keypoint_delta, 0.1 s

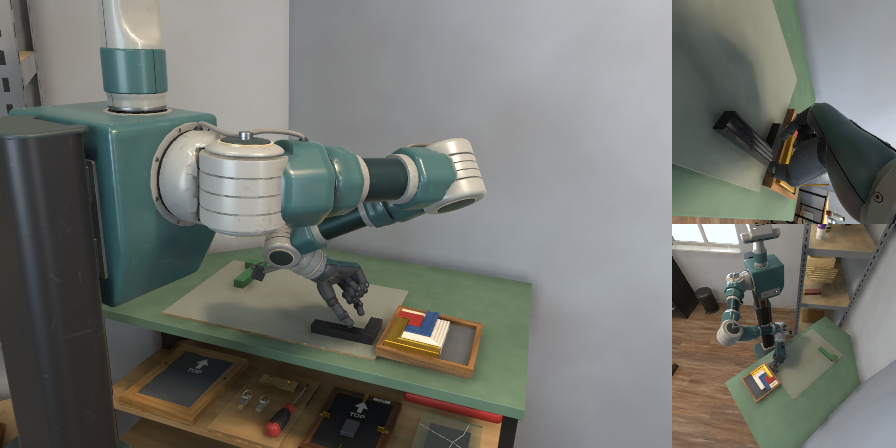R 54 523 959, 53 81 -26, 43 2 90, 22, tips 16 21 124, 15 72 125, 7 43 74, -10 40 66, -22 39 59. Base. Camera 1428, 1 33 94, 100 -3 0

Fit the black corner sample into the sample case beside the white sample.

R486507489511501516500500511t500500500i500499500m500500500r500500500l500500500 B500500500
